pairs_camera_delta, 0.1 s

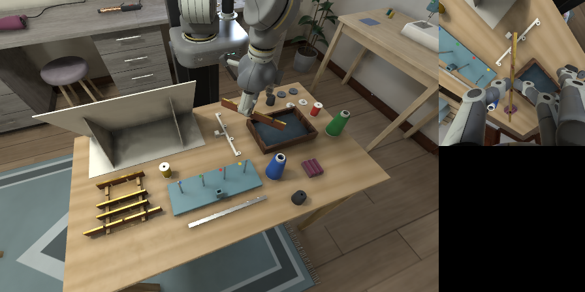R 92 -116 607, -2 53 84, 47 -74 48, 0, tips 0 -12 175, 30 98 176, 0 10 177, -30 98 176. Camera 1418, 0 -58 -81

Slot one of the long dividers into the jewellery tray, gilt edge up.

position x=+43 y=-13 z=+16 rotation rx=+1.1 ry=-6.8 rz=-11.1 thumb thumb_x=+0 thumb_y=+17 thumb_z=-8 index index_x=+0 index_y=+0 index_z=+0 middle middle_x=+0 middle_y=-26 middle_z=-15 ring ring_x=+0 ring_y=+0 ring_z=+0
